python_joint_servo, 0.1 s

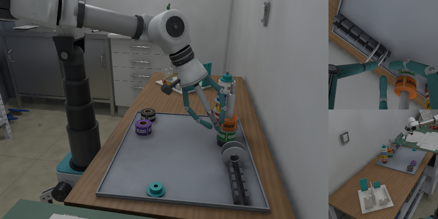R joints 72 72 -88 102 66 -51 -63, 653 -450 132, 47 5 -88, -18 98 -4, 24, tips 0 -19 199, 16 9 198, -16 9 198. Torso joints 423. Base. Camera 604 -1086 466, -14 90 -42, 99 16 1
arm.servo_j([1.263, 1.253, -1.542, 1.778, 1.149, -0.888, -1.102])
arm.gripper.move(0.024)
arm.move_thumb(0.000, -0.019, 0.199)
arm.move_index(0.016, 0.009, 0.198)
arm.move_middle(-0.016, 0.009, 0.198)
torso.move(0.423)
base.move(0.000, 0.000, 0.000)

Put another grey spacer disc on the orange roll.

arm.servo_j([1.154, 1.253, -1.545, 1.717, 0.969, -0.703, -0.886])
arm.gripper.move(0.017)
arm.move_thumb(0.000, -0.013, 0.198)
arm.move_index(0.011, 0.006, 0.197)
arm.move_middle(-0.010, 0.006, 0.197)
